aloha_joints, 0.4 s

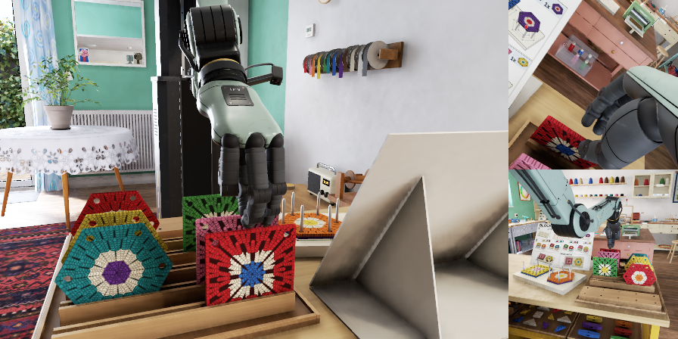R joints 22 38 68 9 -69 -14, 774 -236 160, 0 0 -100, 99 -15 0, 18, tips 19 38 148, 31 75 150, 8 74 150, -13 49 79. Torso joints 701. Camera 1164 -453 304, -85 48 -20, 49 87 2
[0.393, 0.655, 1.182, 0.152, -1.209, -0.245, 0.15, 0.019, 0.038, 0.148, 0.031, 0.075, 0.150, 0.008, 0.074, 0.150, -0.013, 0.049, 0.079, 0.701]

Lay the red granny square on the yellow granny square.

[0.389, 0.643, 1.127, 0.151, -1.136, -0.255, 0.15, 0.019, 0.038, 0.148, 0.031, 0.075, 0.150, 0.008, 0.074, 0.150, -0.013, 0.049, 0.079, 0.701]
